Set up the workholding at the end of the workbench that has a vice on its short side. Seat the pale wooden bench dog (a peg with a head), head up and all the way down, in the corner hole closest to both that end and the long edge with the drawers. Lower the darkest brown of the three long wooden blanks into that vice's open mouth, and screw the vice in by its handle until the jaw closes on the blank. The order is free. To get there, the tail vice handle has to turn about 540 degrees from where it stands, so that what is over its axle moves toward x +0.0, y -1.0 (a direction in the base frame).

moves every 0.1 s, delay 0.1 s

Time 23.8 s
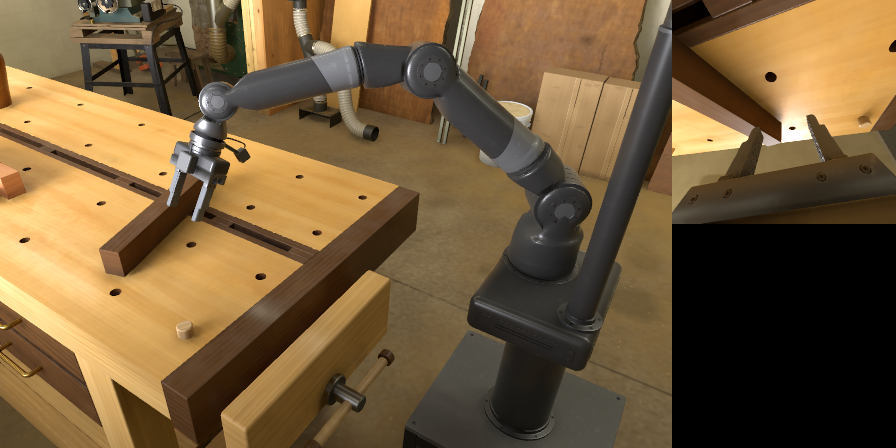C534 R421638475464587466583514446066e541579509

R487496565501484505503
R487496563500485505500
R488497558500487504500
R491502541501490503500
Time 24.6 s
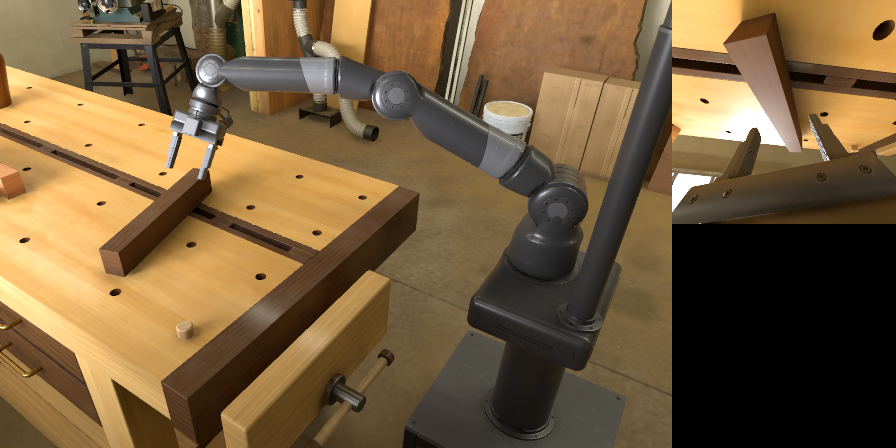C534 R412638511467584458594523473069e531599524

hold
hold
hold
R496507497
R492515493500501500497
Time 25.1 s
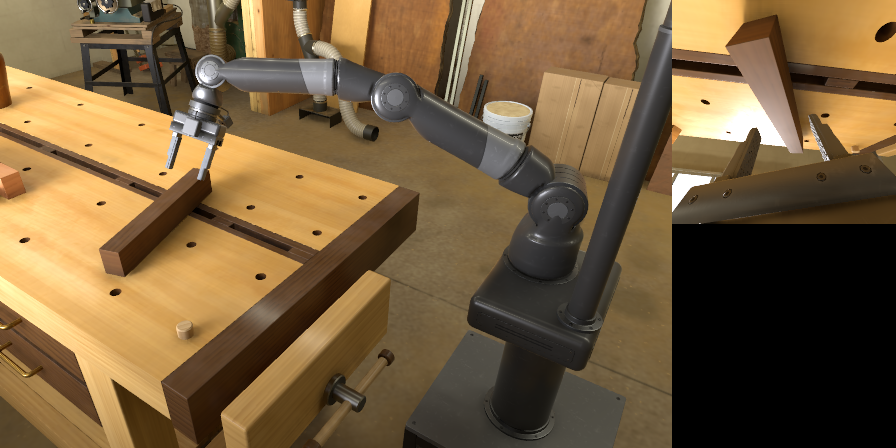C534 R412638511467584458593523472069e530600524

R488524489
R487525489
R489524490
R492516492
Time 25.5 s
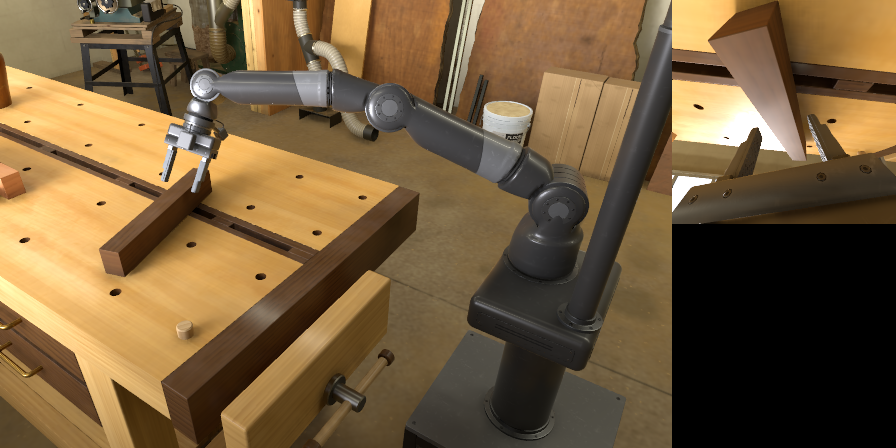C534 R407648507467584458593522472066e526607521

R496508496
hold
hold
R500499500500500500460
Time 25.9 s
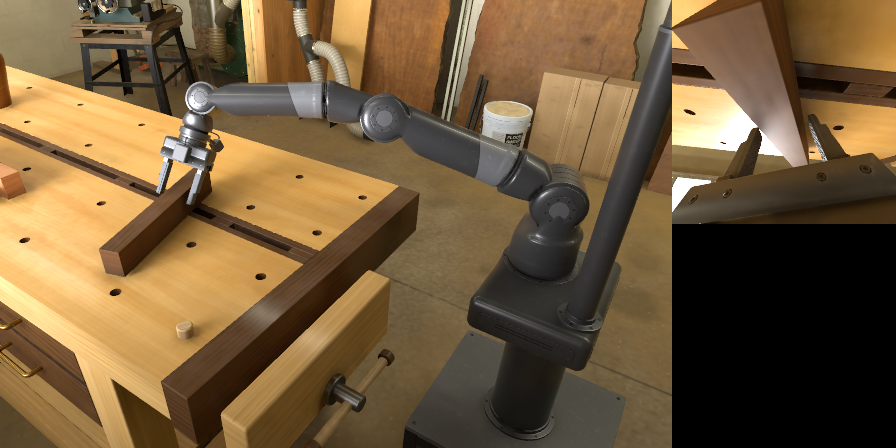C534 R406651505467584458593522472066e525609520

R500500500500500500460
R500500500500500500460
R501499500500500500460
R501499500500500500460
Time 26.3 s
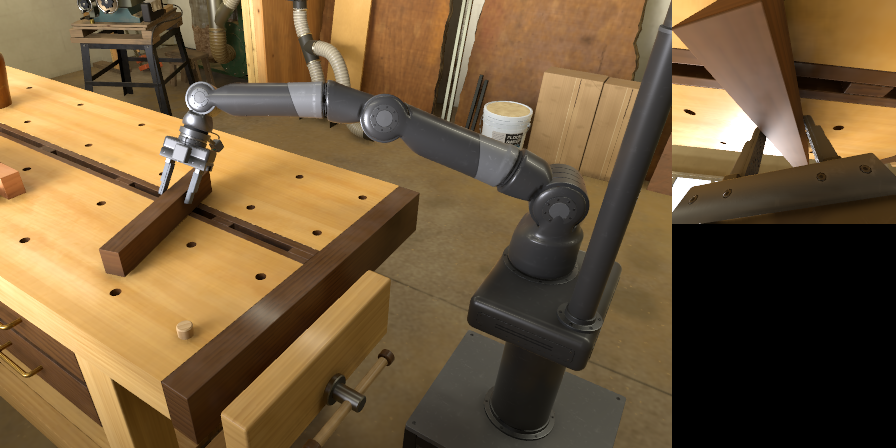C534 R406651505467584458593522472049e525609520

R500500500500500500490
R499501500500500500490
R499501500500500501490
hold
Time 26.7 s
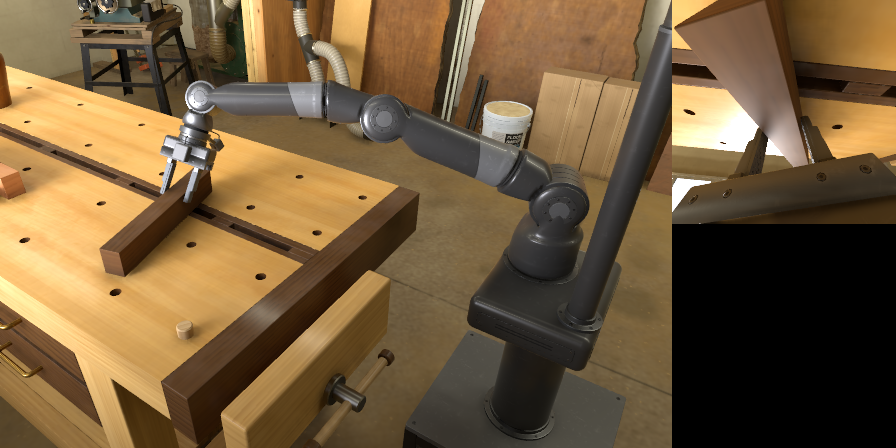C534 R406651505467585458593522471048e525609520

hold
hold
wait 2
R507500498
R515499495
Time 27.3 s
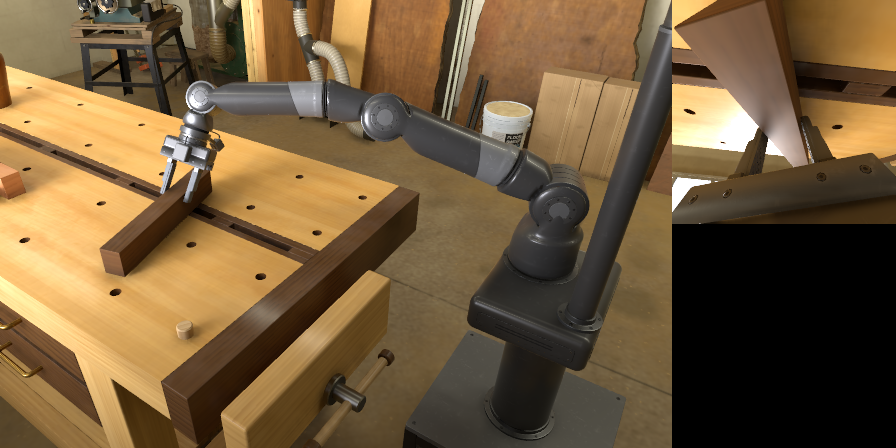C534 R407650505466584458593523471048e526607521

R525500492
R530501491500500499490
R533501490500500498490
R532501490500499498490
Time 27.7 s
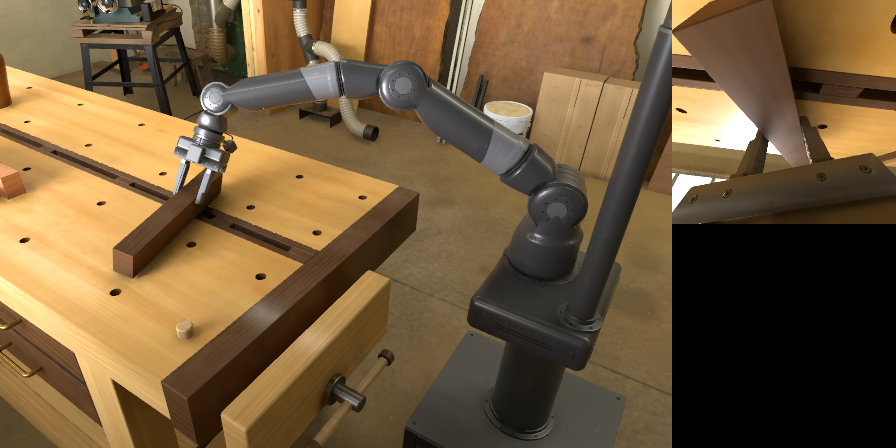C534 R417650502465584458593524470045e537589525

R526501492
R520502494500499499516e514482499
R512502497
hold
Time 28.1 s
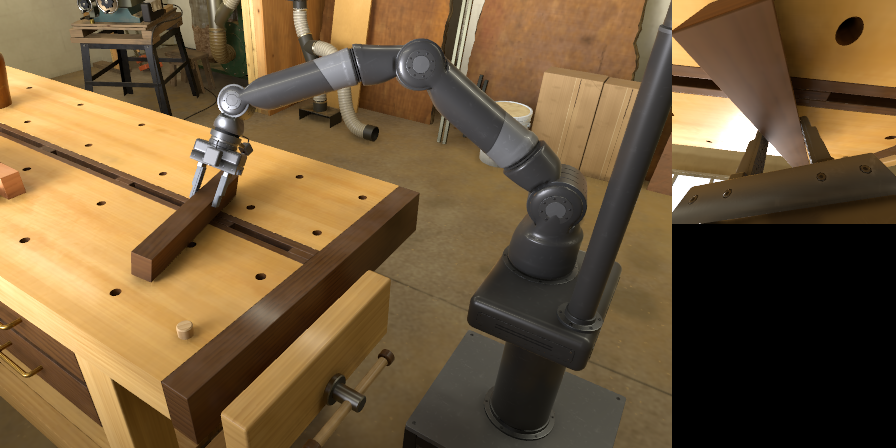C534 R424651500465584459592524470045e543582526

hold
hold
hold
R500499499499499500500
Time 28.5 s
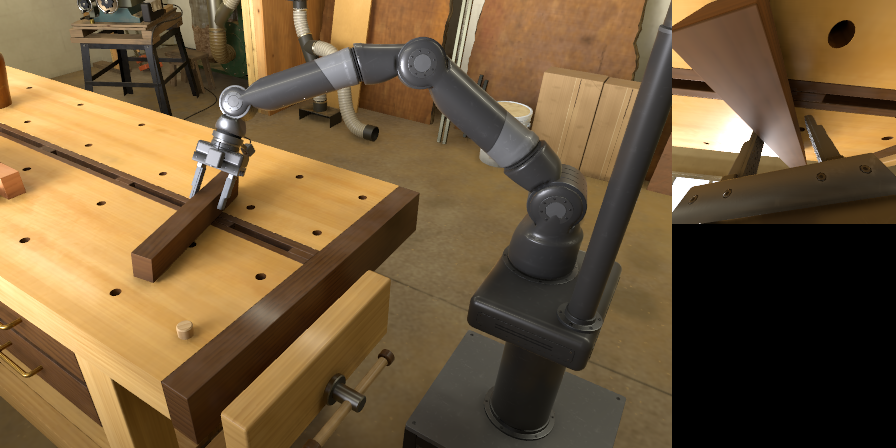C534 R425651499466585459593523471061e543581525

hold
hold
R501498499499500496500
R501498499498500493500
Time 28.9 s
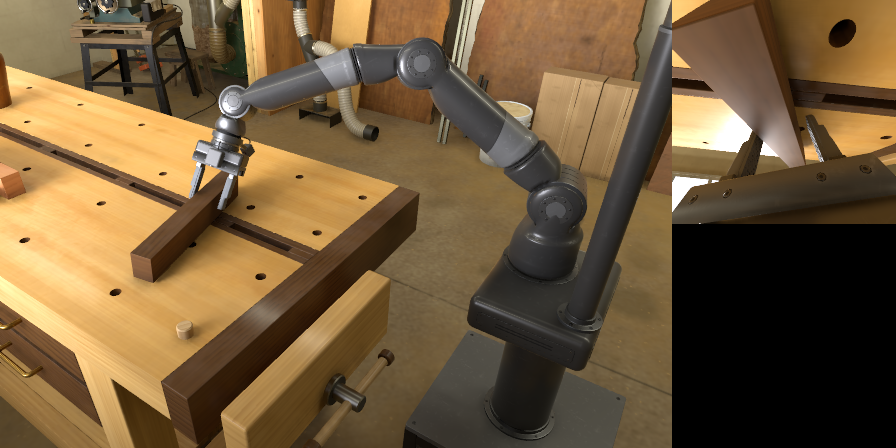C534 R425651499468585457593521471061e542582525

R500498500496500489500
R500498500496500487500
R500498500496500488500
R501498499497499492500
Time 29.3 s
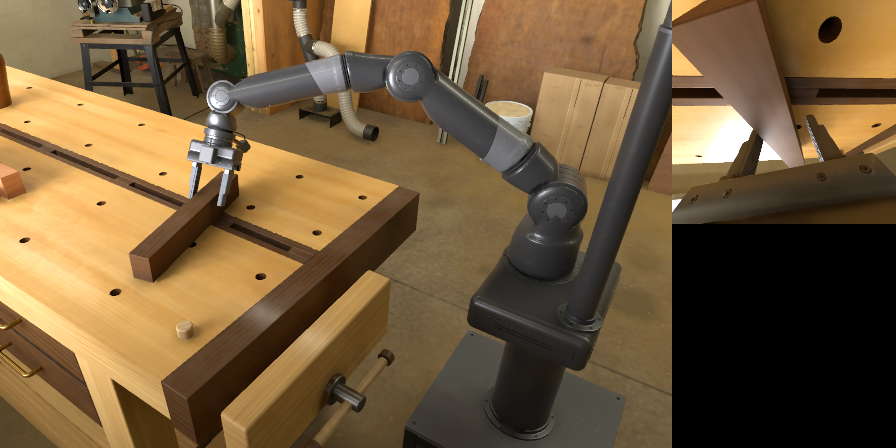C534 R425650499482587453595504470061e536590524

R501499500498499496500
hold
R500500499500500499500
hold
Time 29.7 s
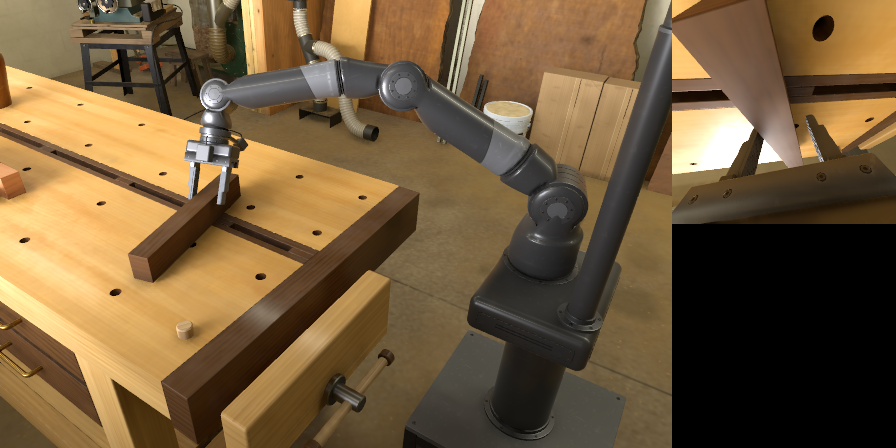C534 R425650499485586452596500471061e534593524

R500500500
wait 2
R498500502500502501500
R496499503500503501496
R496499504500503500500
